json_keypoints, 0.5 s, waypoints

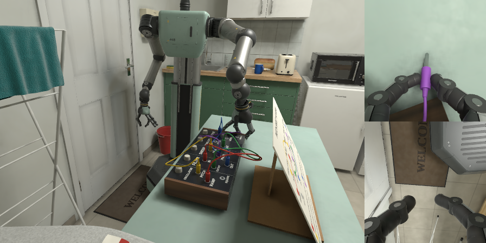R 87 -275 630, 12 -5 -99, 1 100 -5, 25, tips 0 -22 145, 23 102 129, 0 20 147, -23 102 129. L 566 431 840, -25 16 -96, 56 83 0, 9, tips 0 15 145, 23 -100 131, 0 -12 147, -23 -100 131. Base. Camera 1573 343 1281, -91 -19 -36, -21 98 1
{"right": {"points": [72.2, -269.3, 748.8, 86.6, -297.6, 630.9, 87.1, -252.9, 628.7], "thumb": [0.0, -22.3, 145.1], "index": [23.0, 102.3, 129.4], "middle": [0.0, 20.2, 146.7], "ring": [-23.0, 102.3, 129.3]}, "left": {"points": [596.1, 411.3, 954.4, 574.6, 443.0, 839.8, 558.3, 418.6, 839.8], "thumb": [0.0, 15.0, 145.1], "index": [23.0, -100.3, 131.0], "middle": [0.0, -12.1, 146.7], "ring": [-23.0, -100.2, 131.0]}, "base": [0.0, 0.0, 0.000]}

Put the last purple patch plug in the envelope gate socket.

{"right": {"points": [72.2, -269.4, 748.8, 86.5, -297.7, 630.9, 87.0, -252.6, 628.8], "thumb": [0.0, -22.2, 145.2], "middle": [0.0, 20.9, 147.0], "ring": [-23.0, 102.3, 129.4]}, "left": {"points": [596.2, 411.6, 984.1, 572.5, 439.2, 869.3, 561.3, 422.6, 869.4], "thumb": [0.0, 2.6, 139.7], "index": [23.0, -88.3, 139.7], "middle": [0.0, 6.2, 138.7], "ring": [-23.0, -88.2, 139.7]}, "base": [-0.1, 0.0, 0.000]}
